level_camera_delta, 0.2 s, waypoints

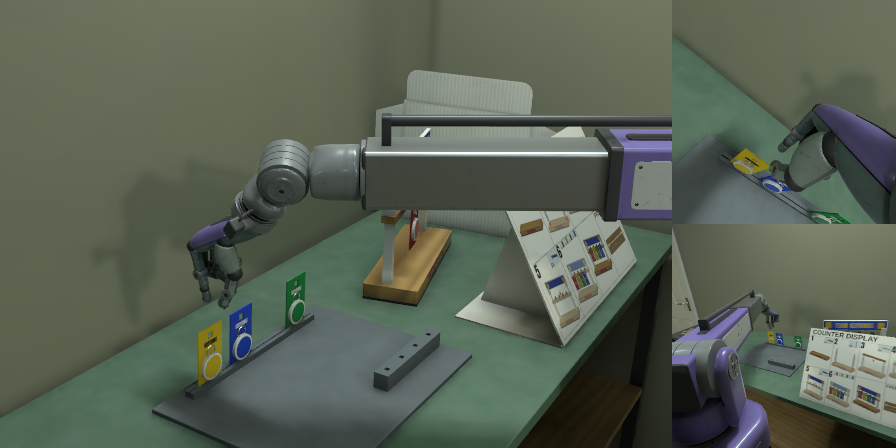R -158 554 1134, 0 100 0, -84 0 54, 1, tips 15 33 122, 16 62 122, 6 36 86, -8 31 78, -18 32 70. Base. Camera 697, 1 36 93, 100 -2 0

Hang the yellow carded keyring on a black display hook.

R501508499500500500501t500500500i500501500m500500500r500500499l501500500 B500500500
